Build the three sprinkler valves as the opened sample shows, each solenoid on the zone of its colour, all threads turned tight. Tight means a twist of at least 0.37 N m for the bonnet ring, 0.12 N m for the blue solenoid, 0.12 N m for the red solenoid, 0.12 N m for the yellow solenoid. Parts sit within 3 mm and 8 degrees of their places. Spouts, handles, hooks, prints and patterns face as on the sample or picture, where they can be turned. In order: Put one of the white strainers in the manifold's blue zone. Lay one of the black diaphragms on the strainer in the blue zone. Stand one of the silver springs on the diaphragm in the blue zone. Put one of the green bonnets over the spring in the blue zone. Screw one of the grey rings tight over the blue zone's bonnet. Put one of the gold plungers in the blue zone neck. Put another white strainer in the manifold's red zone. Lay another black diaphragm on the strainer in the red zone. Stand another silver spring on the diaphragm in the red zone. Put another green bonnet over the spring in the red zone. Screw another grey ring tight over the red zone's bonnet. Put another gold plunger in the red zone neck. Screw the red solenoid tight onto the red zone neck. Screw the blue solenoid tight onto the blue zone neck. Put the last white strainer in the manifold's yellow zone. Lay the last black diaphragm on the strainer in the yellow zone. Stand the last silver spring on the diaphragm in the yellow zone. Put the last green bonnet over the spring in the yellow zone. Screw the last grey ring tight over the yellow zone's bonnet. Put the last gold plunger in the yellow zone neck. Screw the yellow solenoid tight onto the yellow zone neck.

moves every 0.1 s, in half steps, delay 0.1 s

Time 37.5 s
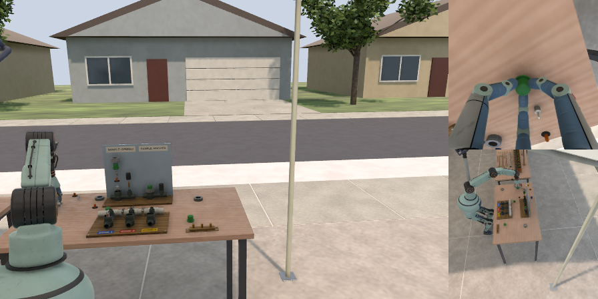C514 R287666654500600500447500585022t500481646i516509647m484510647e321572580

R507480495
R521464488t500504499
R544454476
R570454460
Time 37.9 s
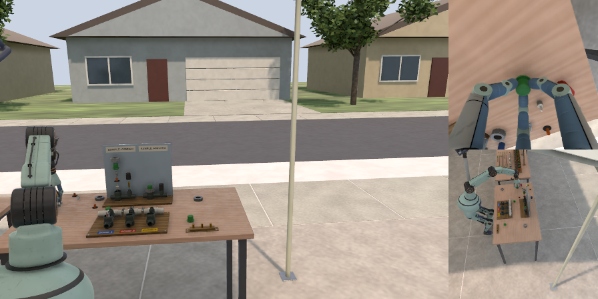C514 R292659652500600500447500585022t500481646i516509647m484510647e325562578

R586460448
R599466442t500505498i494497497m506496497
R600472441i493496497m507495497
R602474440t500506498i492496497
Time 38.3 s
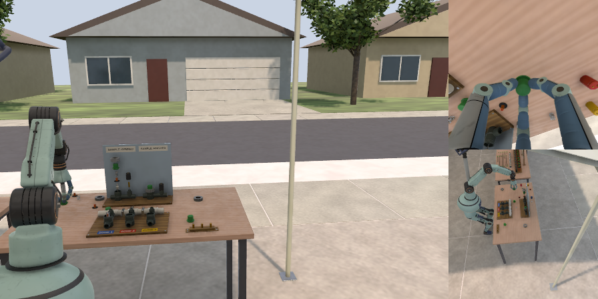C514 R310652642499600501447499585022t500481647i516509647m484510647e334547571

R604476439
R602476440i493496497
R600476441
R601476442
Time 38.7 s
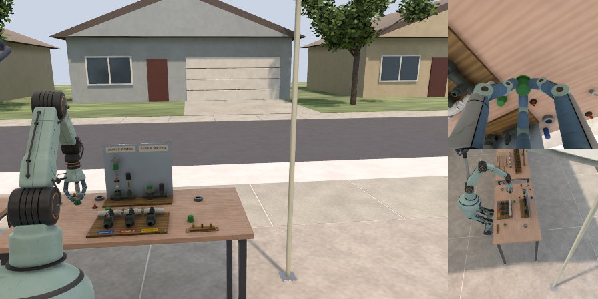C514 R332647628499600501447499585021t500481647i516509647m483510647e345533560

R605476440
R603478441
R600482441
R594486445
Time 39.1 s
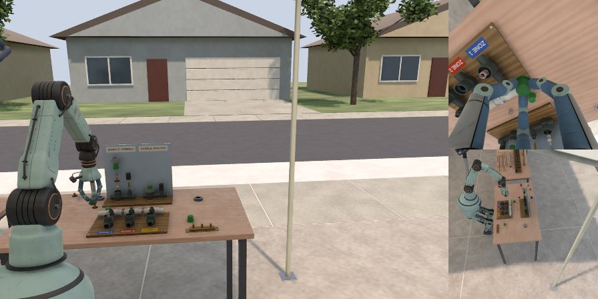C514 R358641614499600501447499585021t500481647i516509647m483510647e355522546

R582496454
R565508464
R541516478
R516514491t500505498i494497497m506495497
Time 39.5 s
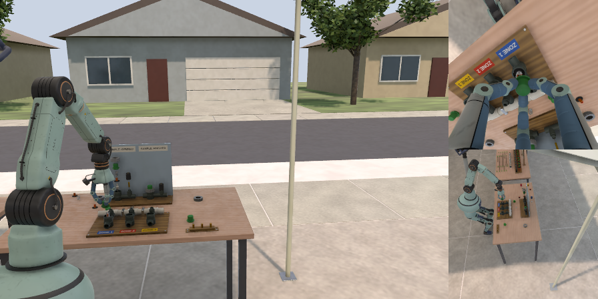C514 R371642606499600501447499585021t500481647i516509647m483510647e358520542

R503510498t500504498i495497498m505496498
hold
hold
hold
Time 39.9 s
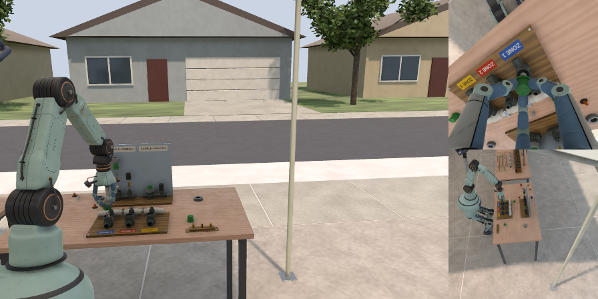C514 R372643605500600500447500585022t500481647i516509647m483509647e359520543

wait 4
R500502500
R500506500
R500516500
R500524500
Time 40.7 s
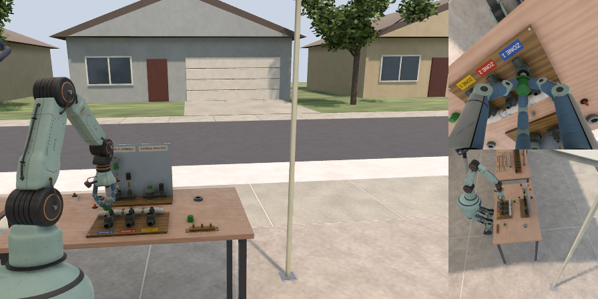C514 R372644605500600500447500585022t500481647i516509647m483509647e359520543

R500526500
R500524500
R500518500
R498510501
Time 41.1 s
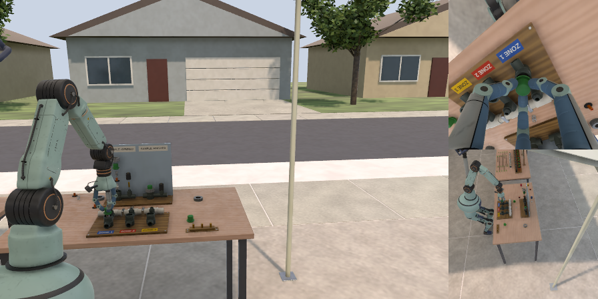C514 R373649605500600500447500585022t500481647i516509647m483509647e360522547

R500506503
R499504506
R496502501
R495504496t500505498i495496497m507497497
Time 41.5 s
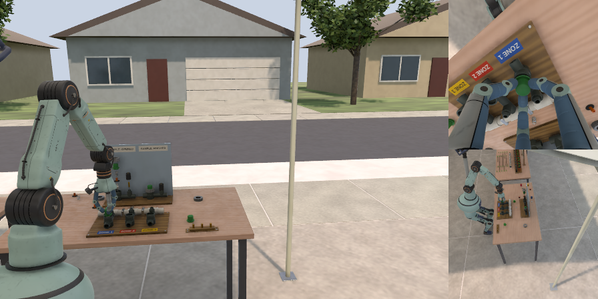C514 R372651606500600500447500585022t500481647i516509647m483509647e360523548

R500504493t500506497i494496497
R504504492m509497496
R505504497
R505502504m508495497
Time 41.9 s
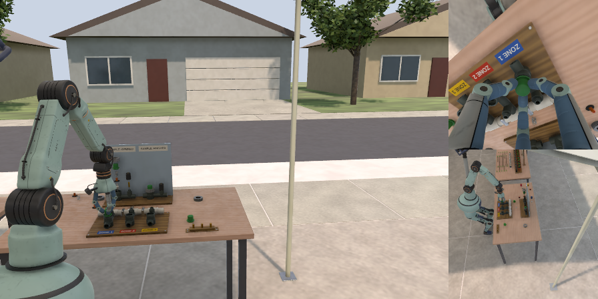C514 R373651605500600500447500585021t500481646i516509647m484510647e360523548

R502502506t500505498i494497497m506495497
R497502507t500504499i495498498m505496498
R497502502i494497498
R499504498
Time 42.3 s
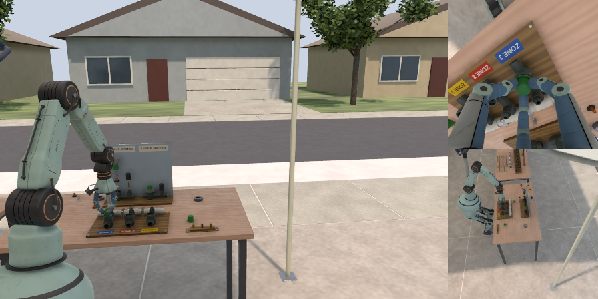C514 R373652605500600500447500585021t500481646i516509647m484509647e360524549

Rt500506498m506496497
Rt500505498i495498498m505496498
R500502500t500506498i494498497m506496497
Ri493497497
Rm507495497
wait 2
Rt500503499i496498499m503498499
Rt500501500i499500500m500500499
Rt500498500i502501500m498501500
Rt500496500i504502500m496502500
Rt500489500i510506500m491505500
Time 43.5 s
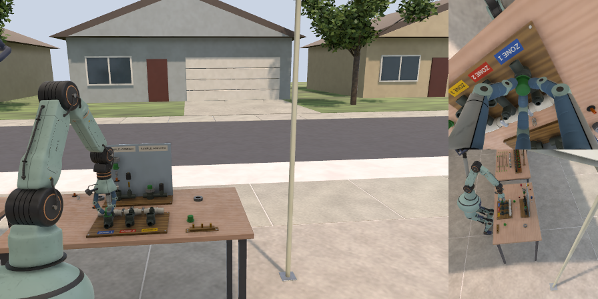C514 R372652605500600500447500585023t500480647i517509647m483510647e360523548

Rt500481500i516510500m485509500
Rt500486500i513508500
hold
hold
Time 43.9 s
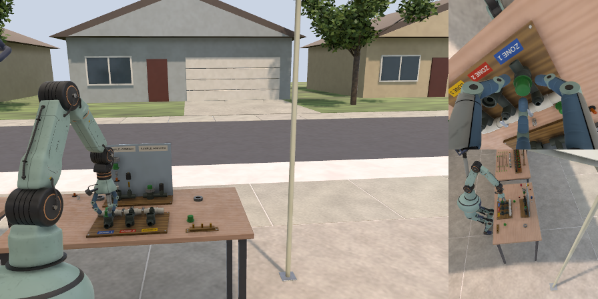C514 R372652605500600500447500585054t500464647i530517647m471517647e360524549

hold
R500498500
R500494500
R499484498500498500500
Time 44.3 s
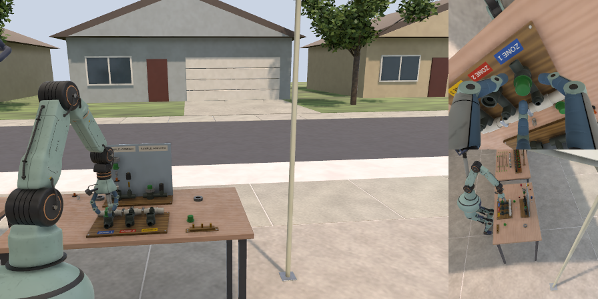C514 R372652605500600500447500585060t500462647i533518647m467519647e360524549

R497472500500496500500
R483470497500490500500
R462474495500480500500
R438484492500472500500
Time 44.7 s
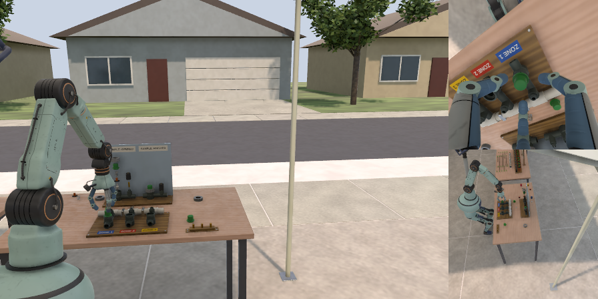C514 R368646605500600500440500580060t500462647i533518647m467519647e358521544

R414496490500464500500
R399506489500456500500
R393514488498450501500
R390518487498440501500
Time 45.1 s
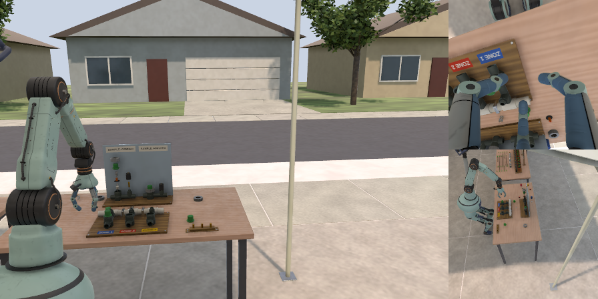C514 R350646603501600500421500561060t500462647i533518647m467519647e354520542

R394520489501432502500
R391520489500426503500
R393520488498428501500
R390522487500430500500
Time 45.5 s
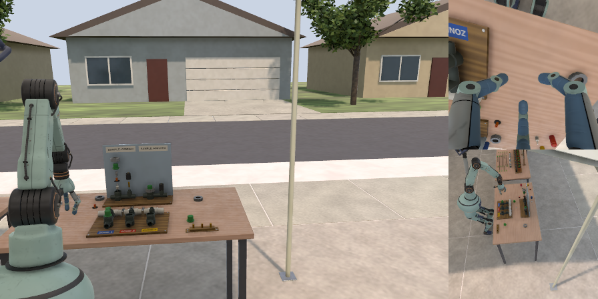C514 R326650600501600500401501513060t500462647i533518647m467519647e346522545

R391522489501436502500
R396524488500446503500
R404528490500456503500
R421530492500462503500
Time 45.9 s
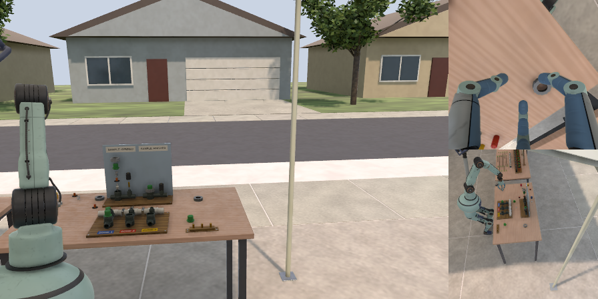C514 R303656597501600500405501468060t500462647i533518647m467519647e336526549

R442530495498468501500
R466524497500478500500
R484516499501488502500
R496510498501494502500
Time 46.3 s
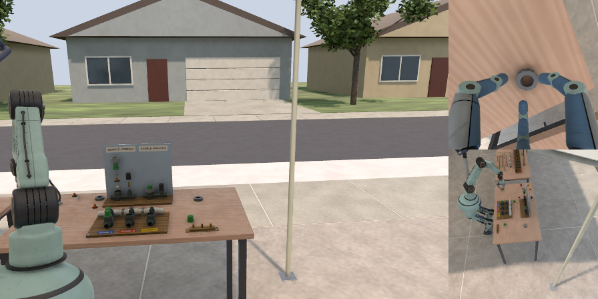C514 R291662596501600500415500448060t500462647i533518647m467519647e327532553

hold
hold
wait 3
R500502500
R499506498
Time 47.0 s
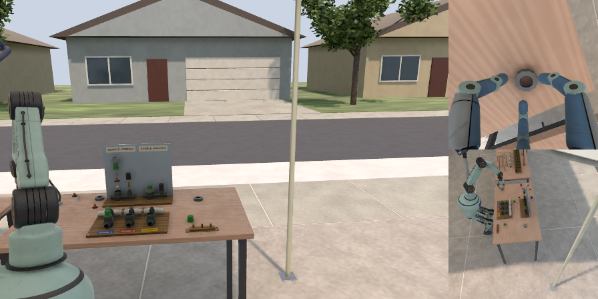C514 R291663596500600500415500447060t500462647i533518647m467519647e327532553

R497514495
R497520492
R498522494
R499520498
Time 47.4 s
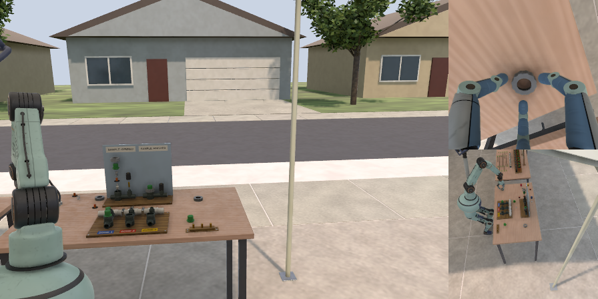C514 R291666595500600500415500447060t500462647i533518647m467519647e326533554

R500514500
R500510500
hold
hold
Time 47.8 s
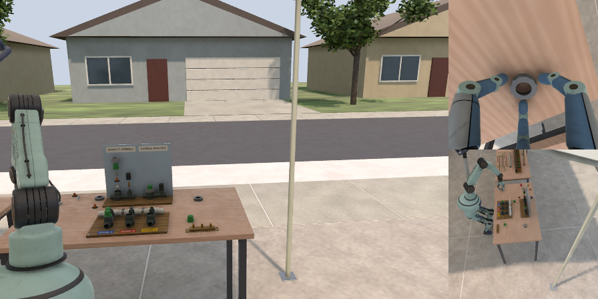C514 R291669595500600500415500447060t500462647i533518647m467519647e325535556

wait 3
Rt500506500i495498500m505497500
hold
Rt500506500i495498500
Rt500506500i495497500m505497500
Rt500506500i495497500m505497500
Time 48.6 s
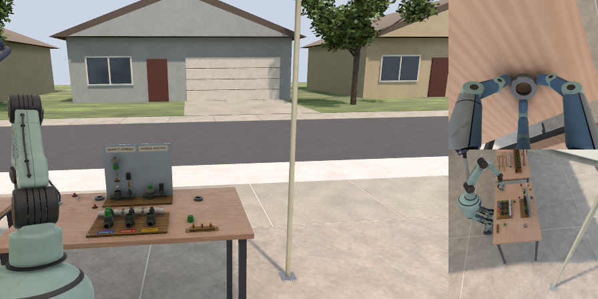C514 R291669595500600500415500447050t500468647i529517647m471517647e325535556

Rt500506500i495497500m505497500
Rt500503499i497498499m503498499
Rt500508497i490494496m510495496
Rt500512495i484490493m516491493
Rt500514494i482489492m518490492
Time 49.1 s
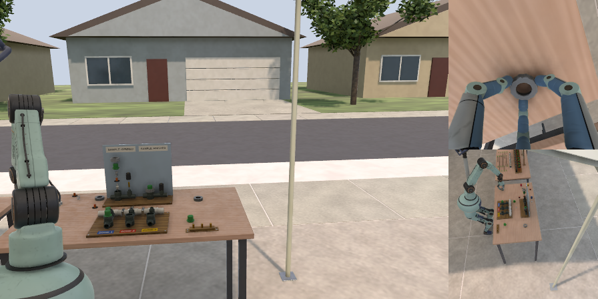C514 R291669595500600500415500447043t500472647i526516647m474515647e325535556

R500498500500498500500
R500492500m517490493
R508480501500496500500
R524466503500494500500
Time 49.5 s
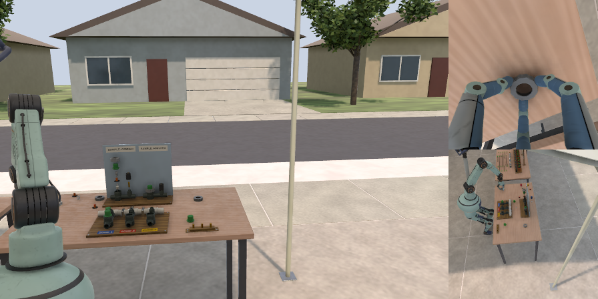C514 R291668595500600500416500446042t500472646i526515647m475515646e325535556

R548458505500490500500
R575456508500488500500
R594460511498484501500
R608462514499482498500
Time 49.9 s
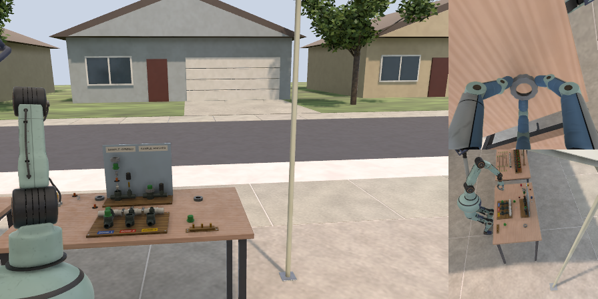C514 R307657597499600500422499438042t500472646i526515647m475515646e336526550

R611468514499480498500
R611472514499476498500
R611472514502474499500
R611472514502474499500
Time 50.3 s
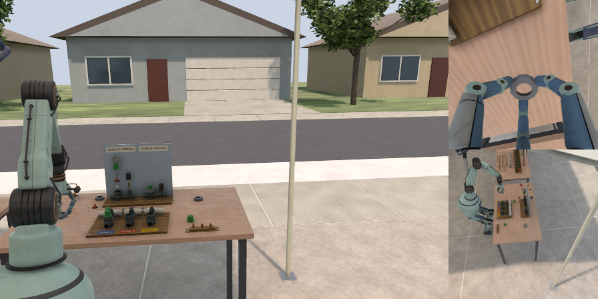C514 R328651599499600500432499427042t500472646i526515647m475515646e345522546

R614472515499474498500
R614474515499476498500
R609478515500480497500
R604482515500484497500
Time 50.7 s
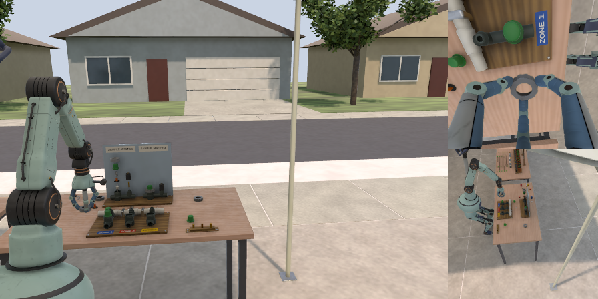C514 R356645603499600500448500415042t500472646i526515647m475515646e355519541

R590492512499486498500
R570502512499488498500
R543510506500492497500
R520512503500496497500
